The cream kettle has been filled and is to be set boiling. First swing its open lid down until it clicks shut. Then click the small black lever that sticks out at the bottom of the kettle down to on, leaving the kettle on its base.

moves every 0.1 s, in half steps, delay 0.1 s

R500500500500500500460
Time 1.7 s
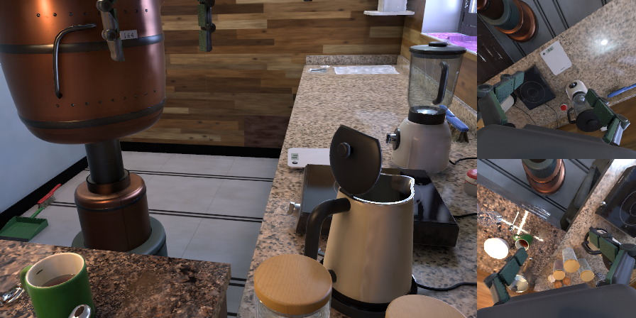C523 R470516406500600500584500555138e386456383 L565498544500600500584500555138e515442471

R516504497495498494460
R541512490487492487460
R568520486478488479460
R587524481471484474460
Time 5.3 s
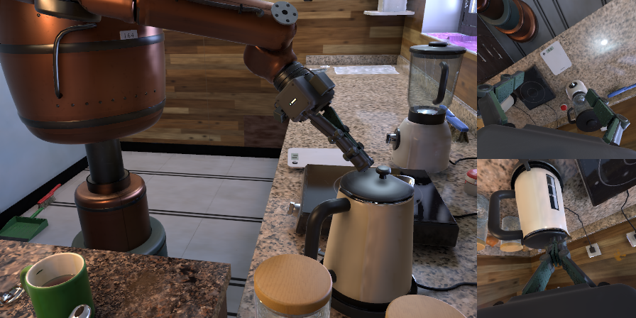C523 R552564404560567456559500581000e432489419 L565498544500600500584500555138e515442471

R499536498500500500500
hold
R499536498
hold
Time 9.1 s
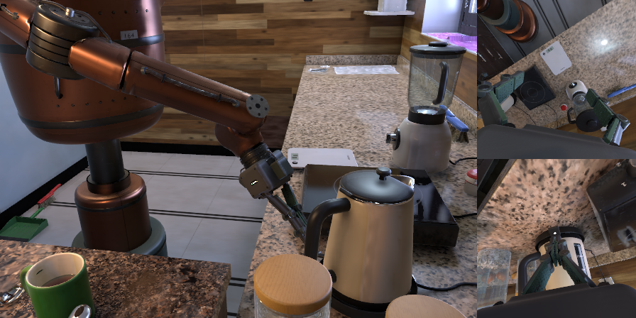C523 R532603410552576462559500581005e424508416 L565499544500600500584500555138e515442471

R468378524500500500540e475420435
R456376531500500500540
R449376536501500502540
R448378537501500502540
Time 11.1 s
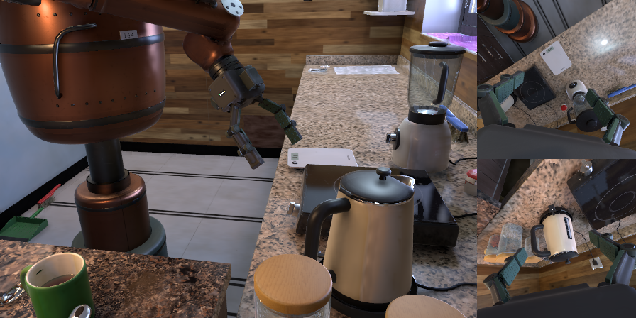C523 R518565420552577462559500581138e417482400 L565498544500600500584500555138e515442471

hold
hold
hold
hold
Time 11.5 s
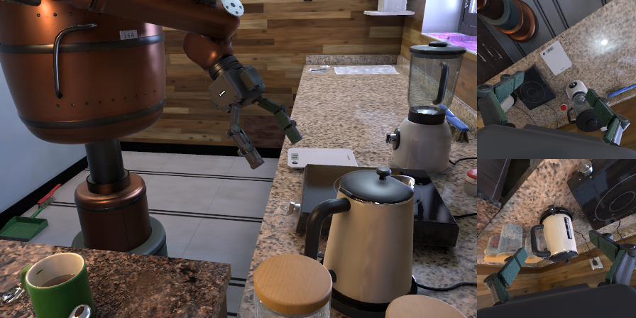C523 R518565420552577462559500581138e417482400 L565498544500600500584500555138e515442471

done
